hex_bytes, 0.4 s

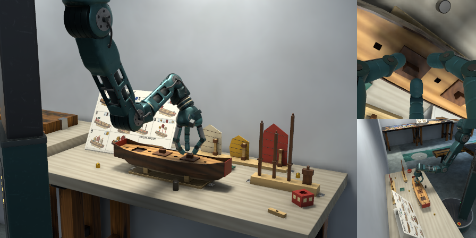R 37 507 1618, -1 100 0, -91 -1 42, 34, tips 0 -25 152, 21 12 152, -23 13 153. Base. Camera 1377, 0 24 97, 100 0 0

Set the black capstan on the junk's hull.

B0C88388C8117EE4B7C6D80080080080080080080A7ED7FC800800800
